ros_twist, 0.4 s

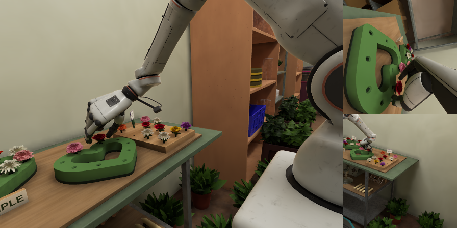R 747 79 80, 61 5 -79, -2 100 5, 35, tips 21 27 176, 21 105 178, 9 61 104, -14 58 90, -31 57 81. Base. Camera 92 404 318, 64 -73 -24, -76 -65 -6

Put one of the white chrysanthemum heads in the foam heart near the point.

twist: {linear: {x: -0.053, y: -0.085, z: 0.107}, angular: {x: -0.03, y: 0.00, z: -0.14}}
gripper: {position: 0.035}
thumb: {thumb_x: 0.000, thumb_y: 0.000, thumb_z: 0.000}
index: {index_x: 0.000, index_y: 0.000, index_z: 0.000}
middle: {middle_x: 0.000, middle_y: 0.000, middle_z: 0.000}
ring: {ring_x: 0.000, ring_y: -0.002, ring_z: 0.007}
little: {little_x: 0.001, little_y: 0.001, little_z: 0.003}
cmd_vel: {linear: {x: 0.000, y: 0.000}, angular: {z: 0.000}}
